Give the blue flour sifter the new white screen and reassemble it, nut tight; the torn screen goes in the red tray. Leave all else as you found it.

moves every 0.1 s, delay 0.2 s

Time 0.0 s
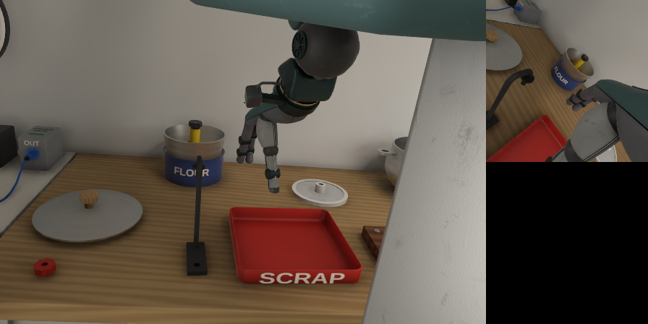C523 R513566397499600500463500593096t515488623i523605624m506606625e511436411

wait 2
Ri501500500
Ri502500500m501500500
Rm502500500
Rm502500500
hold
Ri501500500
hold
Rt500501500i501499500m500499500
R496499507t500511501i500485501m500488500
R491497518499502501500t500512501i500485501
R483494532498503502500t500515501i500487500m500488500
R477490544498505503500t500513500i500489500m500488500
R473485551498505504500t500513500i500488500m500488500
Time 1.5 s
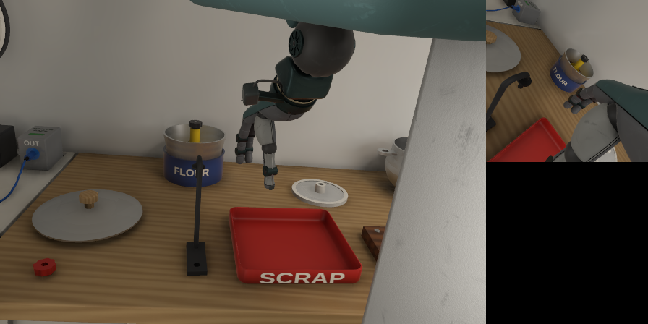C523 R511566400499600499463500593084t515497624i524593626m506597625e511433410

R471480554498506504500t500512500i500488500m500488500
R470477554498506504500t500511500i500495500m500488500
R470475553498506505500t500503500i500495500m500495500
R471474553499507505500t500502500m500495500
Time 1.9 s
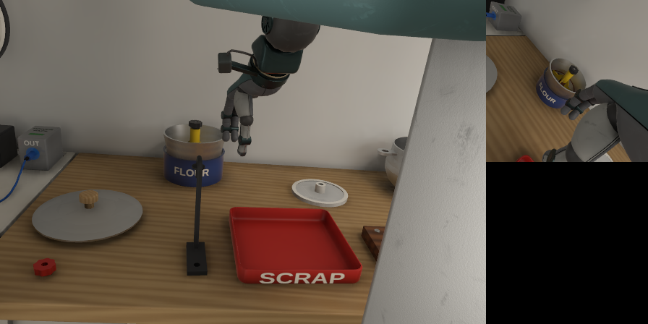C523 R501560420494600496470501595055t515512624i524580625m506583625e513420405

R471474553499507506500t500503500i500497500m500497500
R472477551499508506500t501514498i499494499m500492498
R472481550500508507500t500503500i500499500m500499500
R476488543500507507500t501516497i499492499m500492498
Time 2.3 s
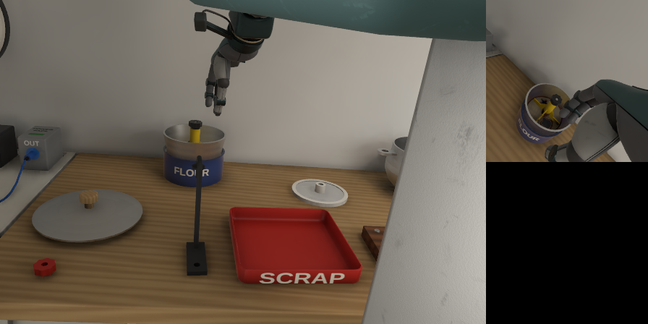C523 R490550442486599495479502598044t515517624i524575625m506576625e514412400

R482495533501506506500t499495501i500502501m500503501
R490498520
hold
R500500501
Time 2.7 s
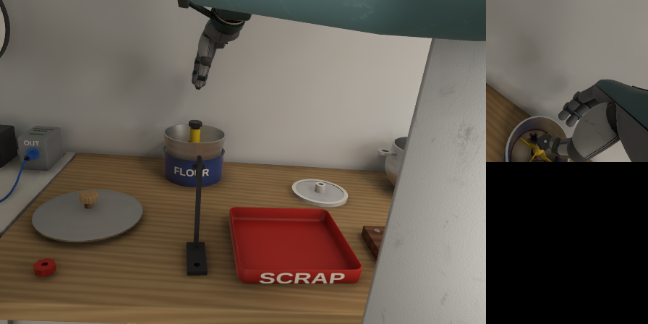C523 R480544460477597497489501599026t516529623i523570625m506570624e513413401

hold
hold
R501503500500503503500
R502508500501508508500
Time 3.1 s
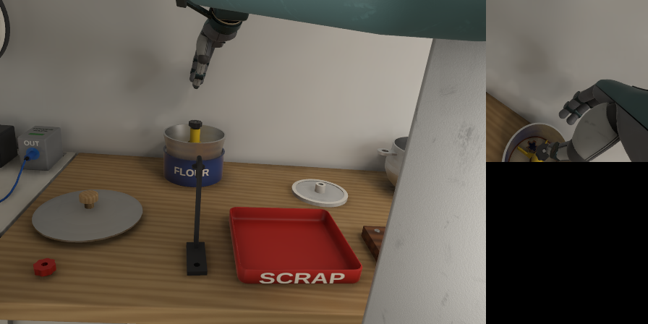C523 R479544462476597498490500599039t515520625i523574626m506575625e513414401

R503514499502512512500
R504519499503515516500
R504520499503516518500
R504521498503516519500
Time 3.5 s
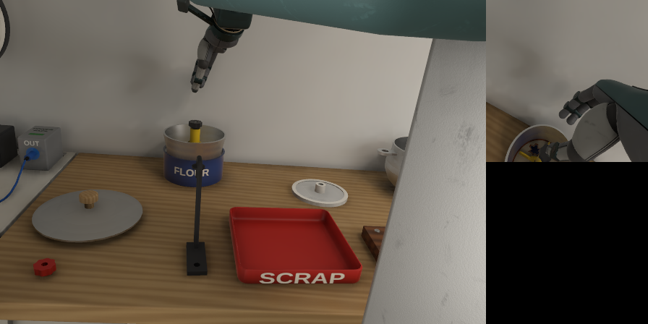C523 R479547462467594502500498600040t515520625i523574626m506575625e513417403

R504521498503515519500
R505522498503515520500
R504524500502513519500
R504526500501510516500
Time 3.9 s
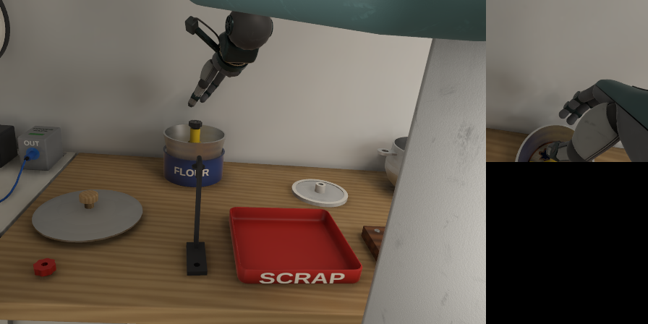C523 R480555462446582516523496597040t515520625i523574626m506575625e512429409

R503526500501507511500
R502522499
R501515500501501502500
hold
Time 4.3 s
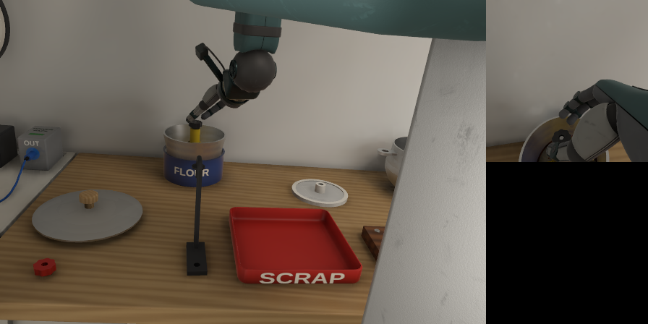C523 R481565462432568528537500593040t515520625i523574626m506575625e511444413

hold
R500500500
hold
R498499501497495491500
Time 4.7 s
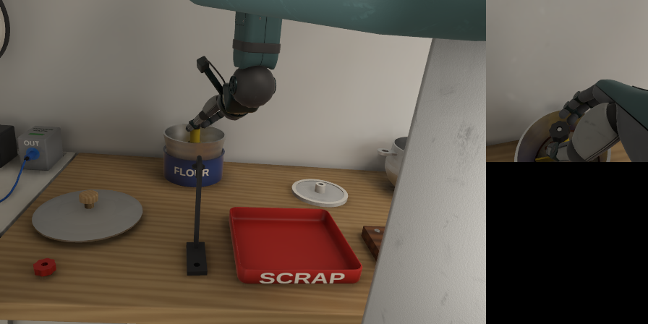C523 R481569462431567529538500592040t515520625i523574626m506575625e511448414

R496497502493486476500t500503500i500497500m500499500
R494495503493478468500t500506500i500493500m500495500
R495495503495474467500t500506500
R497497502497479476500t500506500i500493500m500495500
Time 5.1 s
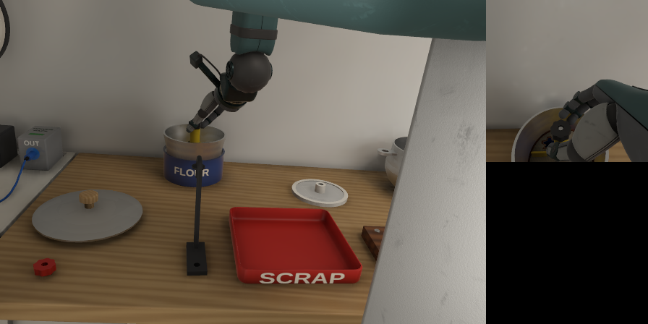C523 R480569463443581516526499596038t515521625i523572626m506574625e510443413

R498498501498489489500t500505500i500493500m500495500
Rt500500499i500493500m500495500
R500500500500500500500i500498499m500495500
R500500500m500495500
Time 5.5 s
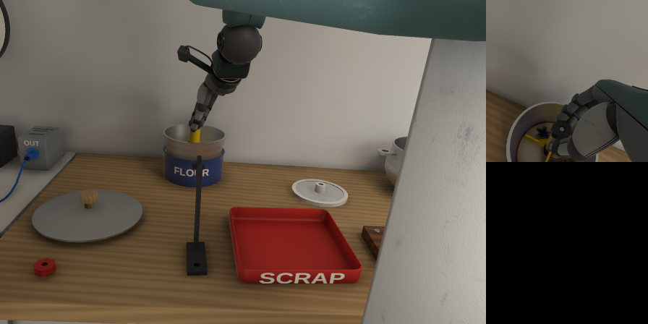C523 R480568463465594501503500600026t515526625i524565626m506568625e510436411

Rt500506499i500494498m500499499
R499500499500497497500t501515497i499489498m500496498
R499500500500492493500t502521495i498487497m500493496
R498500500501485488500t501516496i498489497m500494497
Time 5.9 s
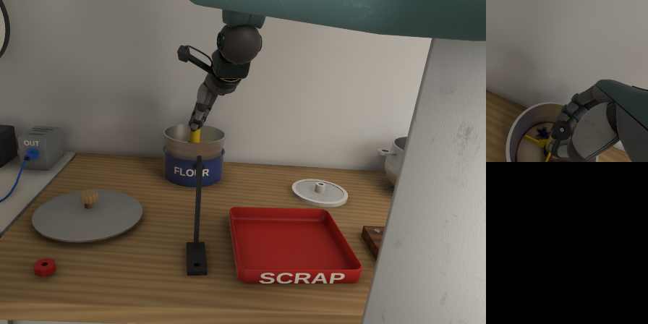C523 R480568463465594501503500600025t515525624i524564626m506565626e510436411

R496500500503478483500t501517495i498488496m500493497
R496500499505473480500t500520495i498487496
R496500499507470480500t499521494i498486496m500493498
R496500498509470481500
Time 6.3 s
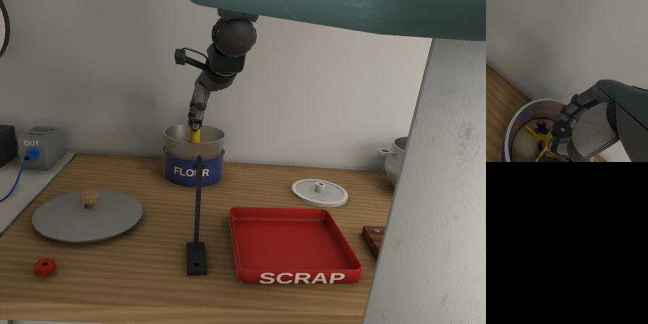C523 R479568463485599497479500598022t517527624i524563626m506564624e510434410

R496500497511470482500i497485495
R496501497513470483500t495520494
R496501496515470483500
R497501495517471484500
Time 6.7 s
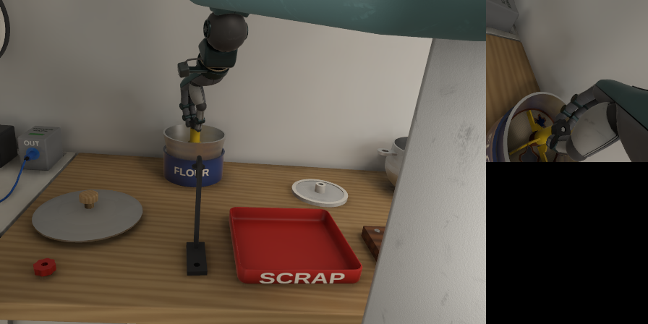C523 R479568463511599509441499581021t521528624i525564627m506563625e508434409

R498501494520473485500
R499501495523474487500
R499502495526476488500t497519494i498486496m500491496
R500501496525481490500
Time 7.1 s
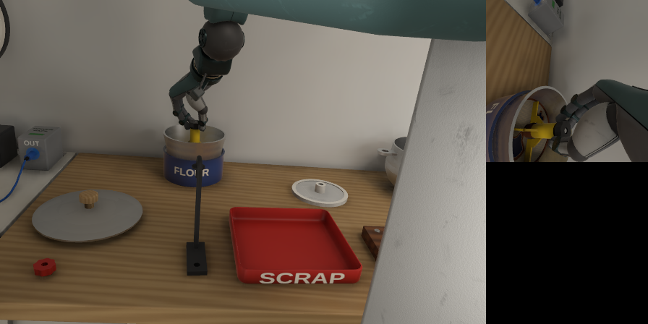C523 R479569462524589539414500552020t515528624i524562626m506565626e505435408

R500500497520487493500t499512497i498493498m500493497
R500499499506496498500t500506499i499497499m500497499
R499497502489506501500t501500500i500501500m499500500
R499495506472517505500t501498500i500503500m500502500
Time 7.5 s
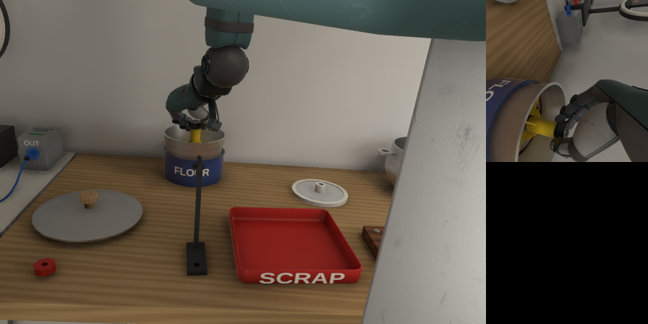C523 R479569462522570568405500530020t514528624i524561626m506565626e502442408

R499495508460528507500t500497500i500505500m500505500
R499495509456538508500t500493499i500512499m500508499
R500496509457544506500t501493499i499512499
R501498508462548505500t501495500i499508500m500503500
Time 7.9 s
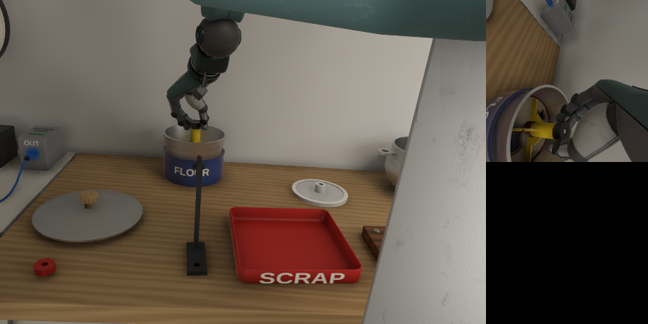C523 R479569463528592528416509554028t514524625i525565626m506569626e504435408

R503500507468552504500t501500500i499502500
R505500505474556503500i500499500
R506500504479558502500i500498500
R507501502485559502500
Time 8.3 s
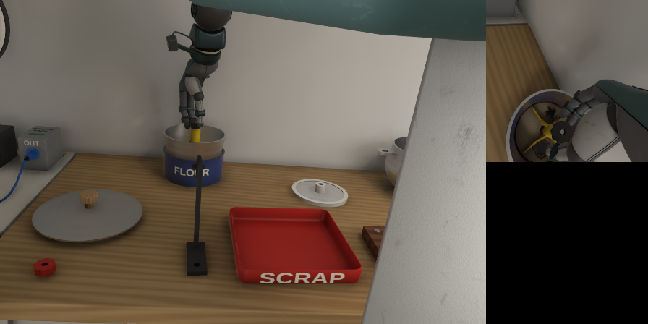C523 R479568464514592463465539585040t515519624i524574625m506573626e508438410

R506501500490560503500
R506501498494561503500
R506500496496561503500i500499500m500498500
R505501495497561503500t500502500i500498500m500498499
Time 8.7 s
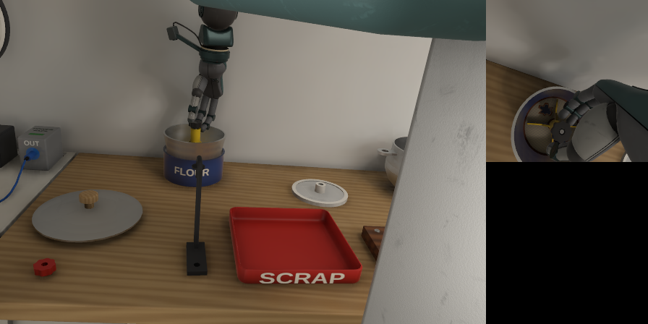C523 R479568464471583452534556576038t515520624i524573625m506573626e510442412

R504500494497562502500t500509499i499495499m500495498
R502500494496562502500t500504500i500498500m500498500
R501500494496561501500t501510498i500495499m500494499
R499500494497561501500t500502501i501497501m500497501
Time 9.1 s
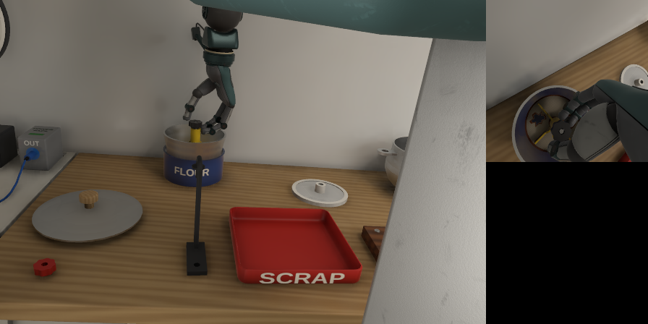C523 R480568463440579489576561522030t515525624i523570625m506570624e511438411

R497500494497562500500i500496501m500496501
R497500495498554500500t499500502i500497501m500497501
R497500496498542500500t500503500i500494500m501500500
R498500498499526500500t500505500i500498500
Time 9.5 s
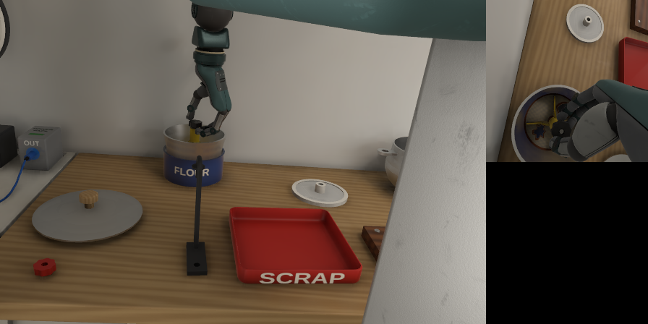C523 R480568462451579536565561454023t516528624i524566626m506566626e507436409

R499500500499512500500t501505499i499496499m500496499
R500500500500503500500t501508498i499495498m500495499
Rt502509498i499493498m499493499
Rt502509497m500494498
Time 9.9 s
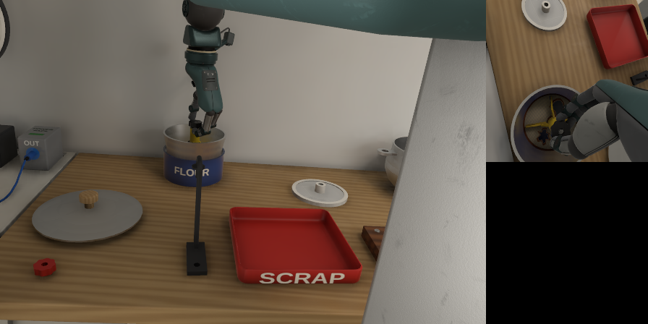C523 R480568462464580549547560436020t515530625i524564626m507566626e505436408

Rt502510497i499493498m500494498
Rt502510497m500493497
R500500501500491500500t502511497i499492498
R501500501500478500500m499492497
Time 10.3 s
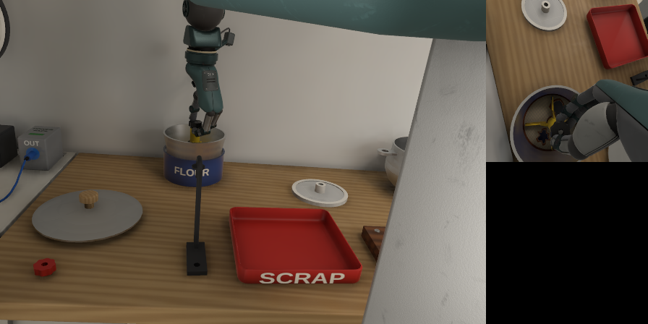C523 R480568462464580549547561436017t515532624i524563626m507565626e505436408

R503500502501462500500t501512496i498491497
R504501503502449500500
R504500504503442500500t499511497
R502500505503439499500t499510497
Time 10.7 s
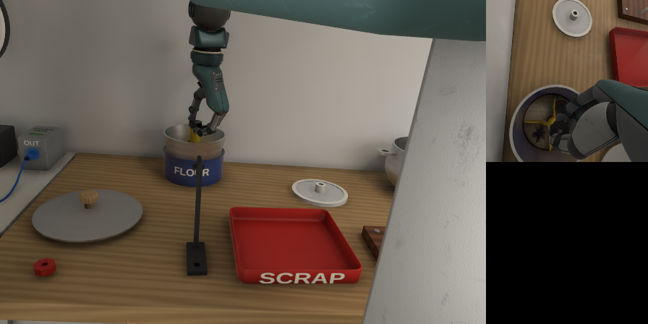C523 R480568462448579533567561459015t517533624i524563626m506563625e506435409

R501500506503439499500
R499500506503439498500t498509498m501495498
R497500505503440498500
R496500505503439497500
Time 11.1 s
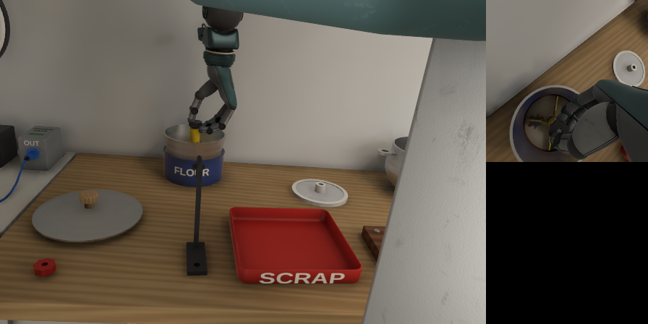C523 R481568462441579486575561526015t517533623i524563626m506562625e510436411

R495500504503439497500t497508498i499492498
R494500503502439497500i499491498
R493501502501439496500
R492501501500440496500t497507498i498489497
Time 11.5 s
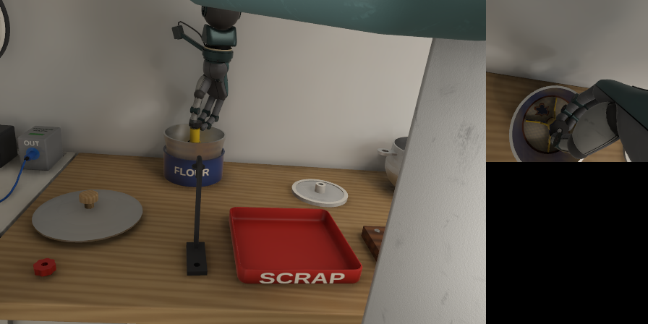C523 R480567463473582450532556576016t517533624i524565626m507563626e511441412

R492501499500440497500
R493501497500439497500
R494501496499439497500
R495501495499439498500
